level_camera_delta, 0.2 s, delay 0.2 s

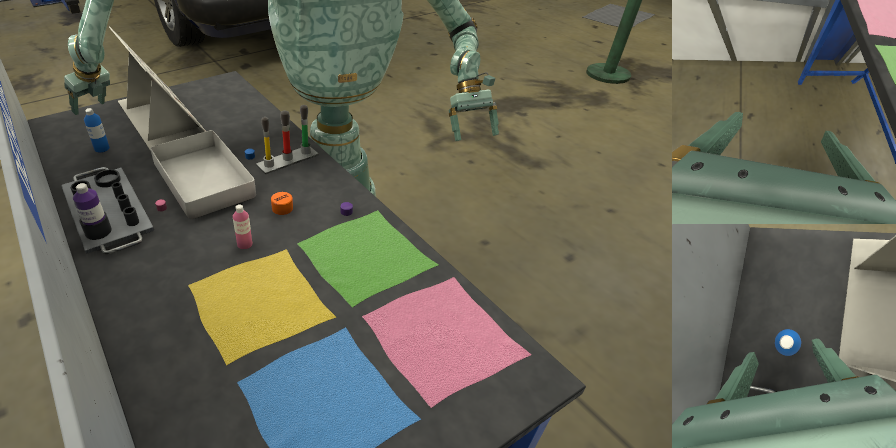R -730 721 1388, -35 90 26, 60 1 80, 76. L 417 776 1322, 17 77 -62, -96 0 -26, 110. Base. Camera 885, 0 65 76, 100 0 0

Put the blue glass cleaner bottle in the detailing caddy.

R498501504500502500500 L500500500 B500500500
